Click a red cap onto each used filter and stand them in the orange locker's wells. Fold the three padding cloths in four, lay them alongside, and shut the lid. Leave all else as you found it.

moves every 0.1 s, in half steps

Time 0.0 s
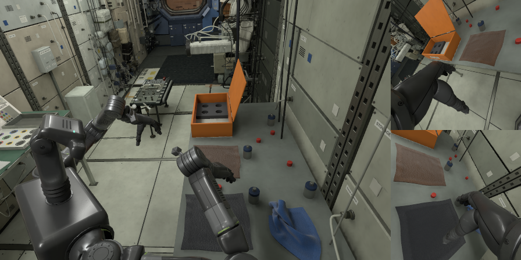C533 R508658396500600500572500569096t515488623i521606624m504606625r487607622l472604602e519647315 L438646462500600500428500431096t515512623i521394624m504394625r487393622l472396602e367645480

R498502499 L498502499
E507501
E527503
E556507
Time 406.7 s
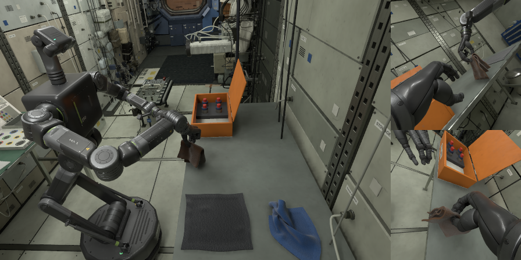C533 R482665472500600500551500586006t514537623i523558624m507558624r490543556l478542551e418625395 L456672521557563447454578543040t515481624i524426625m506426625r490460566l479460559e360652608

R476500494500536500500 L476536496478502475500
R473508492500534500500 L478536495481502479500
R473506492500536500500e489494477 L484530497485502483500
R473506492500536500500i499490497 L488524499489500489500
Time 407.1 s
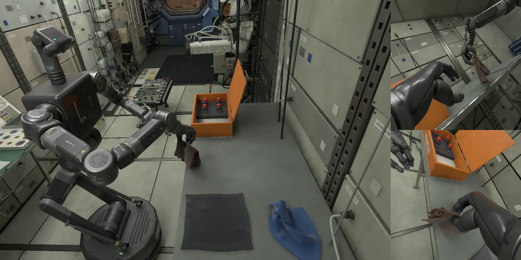C533 R478664470500600500570500571006t513537623i523558624m506558625r490543556l478542551e415625390 L452677520564546439467589532040t515481624i524426625m506426625r490460566l479460559e355658603

R473504492500536502500 L494516498494500492500
R472504494500536502500
R471506492500536500500t504519493
R473506492500536500500m499489496
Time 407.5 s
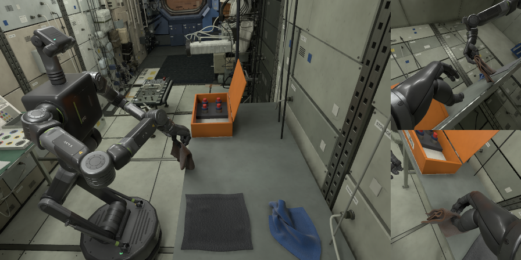C533 R472664469500600500585500552005t513537623i524556625m506558625r490543556l478542551e414625387 L451678520566542438470591529040t515481624i524426625m506426625r490460566l479460559e355660602

R473506492500536500500
R474504494500534500500t505520493i498491497 L498506498
R474506494500534500500i498490497
R474506494498536500500m500489495
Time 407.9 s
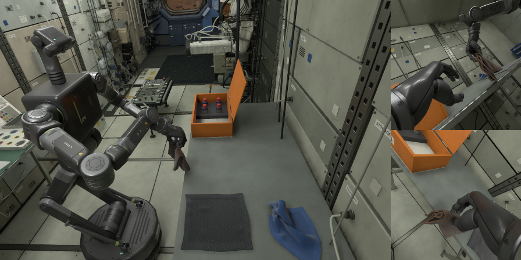C533 R467664468500600500595500530005t512537623i524556625m506557625r490543556l478542551e413626387 L451678520566542437470591529040t515481624i524426625m506426625r490460566l479460559e355660602

R474506494498536502500t505521492m500488494
R474506494500534502500i497490496e507500512
R476506494500532500500
R478506493500528500500
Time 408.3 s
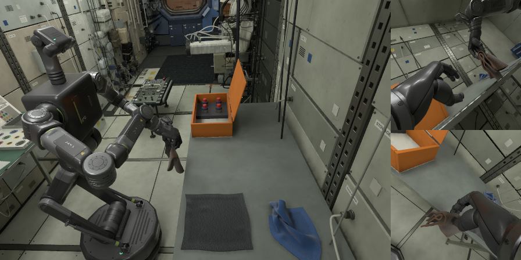C533 R462664467500600500600500507005t511537623i524555625m508557625r490543556l478542551e414627389 L451678520566542437470591529040t515481624i524426625m506426625r490460566l479460559e355660602

R482506495500524500500
R488506495500518500500
hold
R498506498
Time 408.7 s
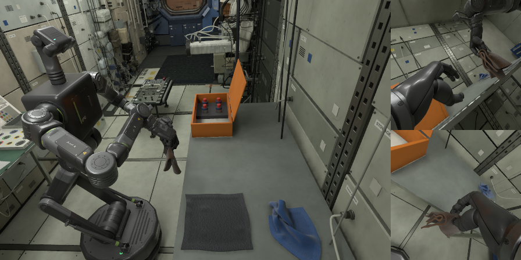C533 R460664466500600500600500494004t510537623i523555625m508558625r490543556l478542551e415628391 L451678520566542437470591529040t515481624i524426625m506426625r490460566l479460559e355660602

hold
hold
hold
hold
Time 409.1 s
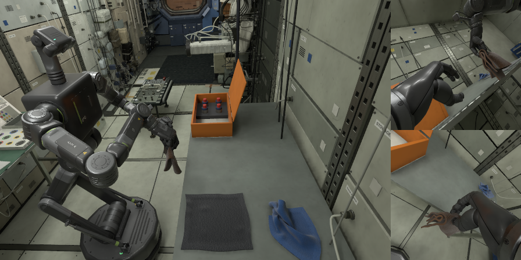C533 R460663466500600500600500494004t510537623i523555625m508558625r490543556l478542551e415628391 L451678520566542437470591529040t515481624i524426625m506426625r490460566l479460559e355660602

hold
hold
hold
R500510498 L500510498
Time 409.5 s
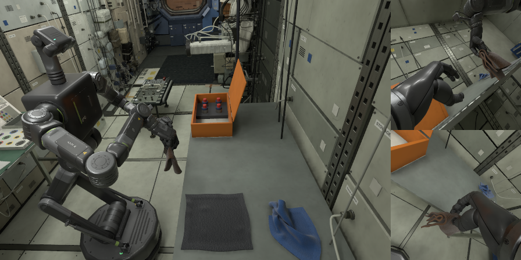C533 R460663466500600500600500494004t510537623i523555625m508558625r490543556l478542551e415628391 L451678520566542437470591529040t515481624i524426625m506426625r490460566l479460559e355660602

R500512498 L500512498
hold
hold
hold
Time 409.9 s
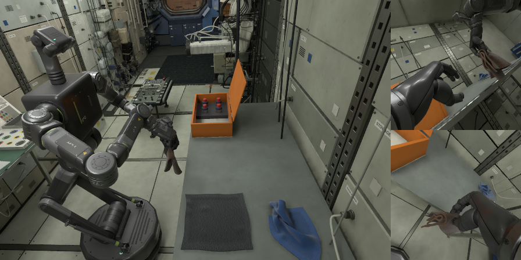C533 R460664466500600500600500494004t510537623i523555625m508558625r490543556l478542551e415629391 L451679520566542437470591529040t515481624i524426625m506426625r490460566l479460559e355660602

hold
hold
hold
hold
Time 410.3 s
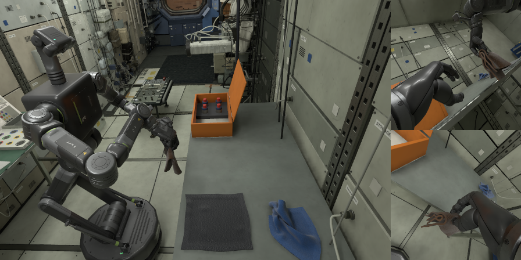C533 R460664466500600500600500494004t510537623i523555625m508558625r490543556l478542551e415629391 L451679520566542437470591529040t515481624i524426625m506426625r490460566l479460559e355660602

R500512500500502500500
R500518500
R500528500500504500500
R500534498500506500500
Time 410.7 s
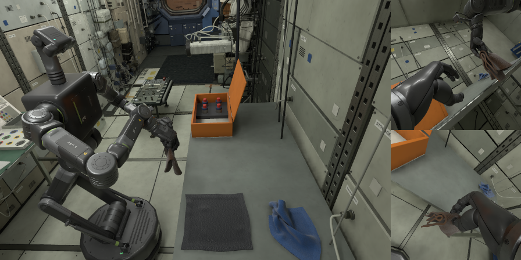C533 R460666466500600500600500493004t510537623i523555625m508558625r490543556l478542551e415630392 L451679520566542437470591529040t515481624i524426625m506426625r490460566l479460559e355660602

R500540498500506500500
R500542498500506500500
R500544500500506500500
R502544500500508500500
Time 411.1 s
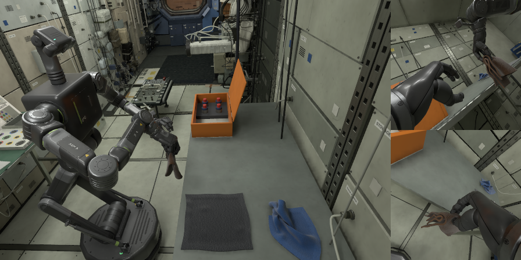C533 R460673466500600500599500489004t510537623i523555625m508558625r490543556l478542551e414633393 L451679520566542437470591529040t515481624i524426625m506426625r490460566l479460559e355660602

R504542500500508500500e501512508
R508542499500508500500
R514540497500506502500
R520536497500506506500
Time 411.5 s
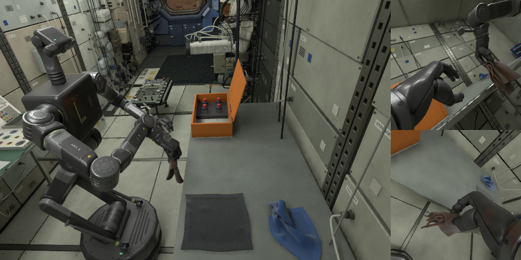C533 R462680466499600500599501484004t510537623i523555625m508558625r490543556l478542551e414636394 L451679520566542437470591529040t515481624i524426625m506426625r490460566l479460559e355660602

R528530496501504508500 L500506498
R532524498501504510500
R536518496501502510500
R538514496501504510500
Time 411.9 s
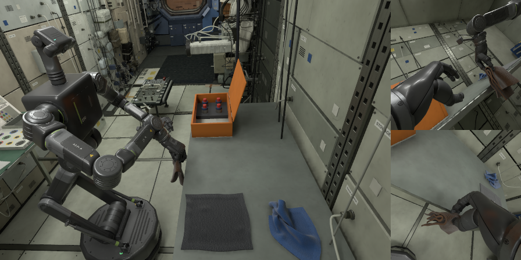C533 R468684466492600500598507481004t510537623i523554625m508557625r490543556l478542551e415637397 L451679520566542438470591529040t515481624i524426625m506426625r490460566l479460559e355660602

R538512496501504508500t507522492
R536512496501502510500
R538512496501502512500
R538512496503500516500m498487495
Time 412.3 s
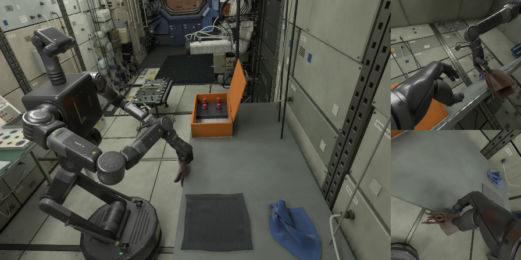C533 R475685466485599500597515480004t510537623i523554625m508557625r490543556l478542551e417636402 L451679520566542438470591529040t515481624i524426625m506426625r490460566l479460559e355660602

R538514496503500518500e518484529
R538514496501500518500i498490496
R538510496501500518500m498487494
R538508496501500520500
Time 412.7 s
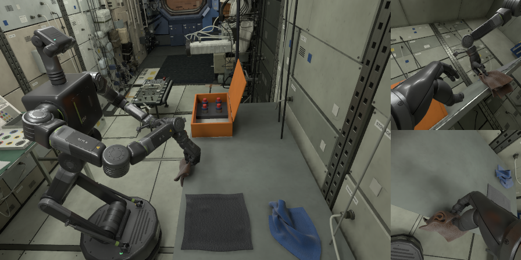C533 R482688465472596501594528480004t510536624i523554625m507557626r490543556l478542551e421633408 L452679520566542437470591529040t515481624i524426625m506426625r490460566l479460559e355660602

R538506496501500518500
R532506496501502516500
R524506496501502512500
R516504497501500508500t507523491
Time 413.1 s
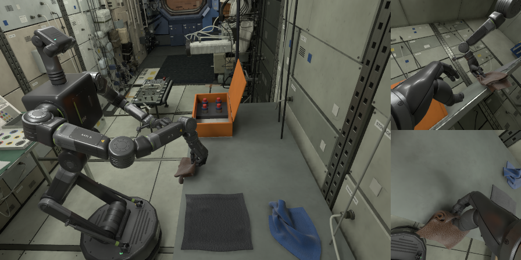C533 R488689465461592502590539479004t510536624i523554625m506557626r490543556l478542551e424631418 L452679520566542438470591529040t515481624i524426625m506426625r490460566l479460559e355660602

R510502497
hold
hold
hold
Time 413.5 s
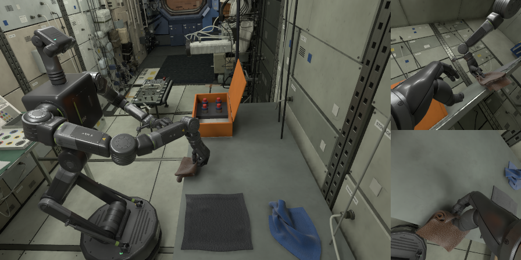C533 R490689465460591502589540480004t510536624i523554625m506557626r490543556l478542551e424630420 L452679520566542437470591529040t515481624i524426625m506426625r490460566l479460559e355660602

hold
hold
R498502498
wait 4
R498498498
R498496498
hold
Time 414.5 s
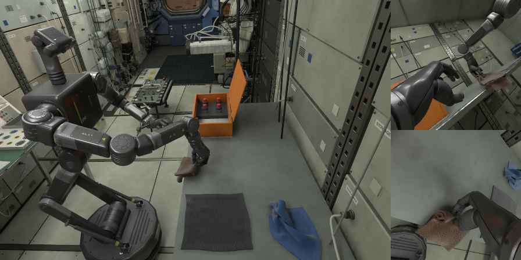C533 R489688464460591502589540480004t510536624i523554625m506557626r490543556l478542551e424630419 L452679520566542437470591529040t515481624i524426625m506426625r490460566l479460559e355660602

hold
hold
L497504490500498498500t500504500i500496500m500496500
L497508478498494498500t500509500i500491500m500491500
L496512462498492496500t500514500i500486500m500486500
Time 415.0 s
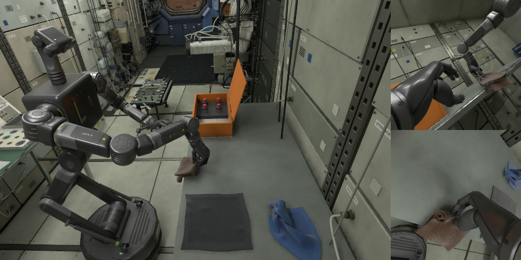C533 R490688464460591502589540480004t510536624i523554625m506557626r490543556l478542551e424630419 L451680518567541439470591528052t515486624i524420625m506419625r490460566l479460559e354662600

L495514452496490494500t500517500i500483500m500484500
L494516444496488492500t500518500i500483500m500483500
L494518438496486492500t500513500i500490500m500487500
L494518436496484492500i500494500
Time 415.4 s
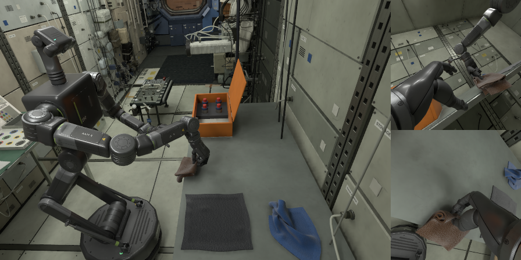C533 R489688464460591502589540480004t510536624i523554625m506557626r490543556l478542551e424630419 L451683507574536444472593523091t515507625i524401625m506400625r490460566l479460559e349673587

L494518434493484490500
L494520436493484490500
L494520434496486492500
L494526434496486492500
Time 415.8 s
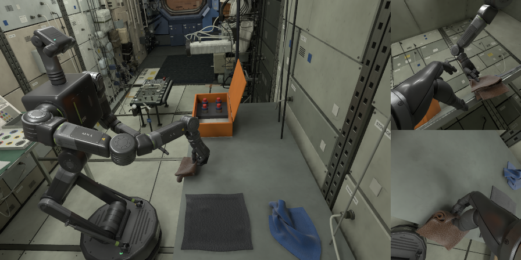C533 R489687464460591502589540480004t510536624i523554625m506557626r490543556l478542551e424630419 L450686494582529451476596516093t515507624i524399625m506399625r490460566l479460559e344681569

L494524436494484492500
L496524436493482490500
L500524436493482490500
L512524439496488492500
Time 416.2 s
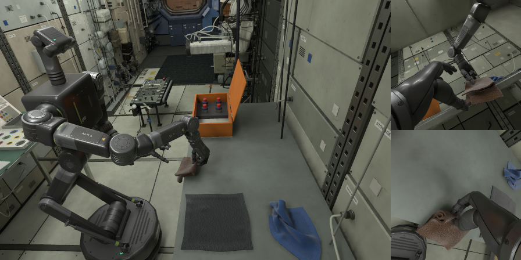C533 R489687464460591502589540480004t510536624i523554625m506557626r490543556l478542551e424630419 L451689482589522460480598509093t515507624i524399626m506399625r490460566l479460559e342685550

L527524446
L539524457
L546524465
L546522471
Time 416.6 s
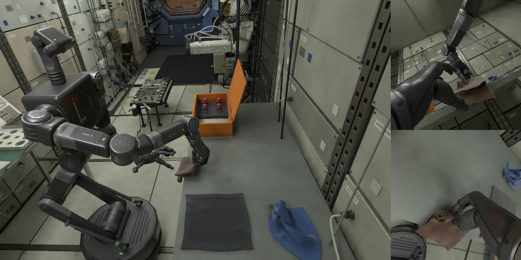C533 R490688464460591502589540480004t510536624i523554625m506557626r490543556l478542551e424630419 L458693474590521461481598508093t515507624i524399626m506399625r490460566l479460559e350686540

L542520473
L533518480
L523514487e532496492
L512510493e520498501
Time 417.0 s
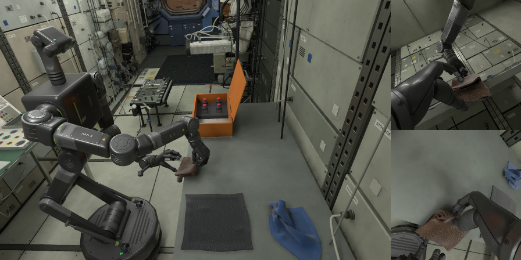C533 R489688464460591502589540480004t510536624i523554625m506557626r490543556l478542551e424630419 L465695470590521461481598508093t515507624i524399626m506399625r490460566l479460559e359686536

hold
hold
hold
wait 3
L498498502
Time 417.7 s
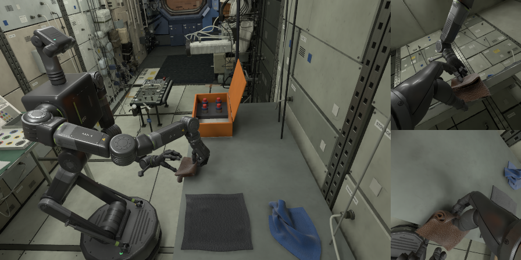C533 R490688464460591502589540480004t510536624i523554625m506557626r490543556l478542551e424630419 L465695470589521461481598508093t515507624i524399626m506399625r490460566l479460559e360686536

hold
L498498502
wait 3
Rt507522492i498492497m499488495
Rt506511496i500500499m500497497r500499502l501499502
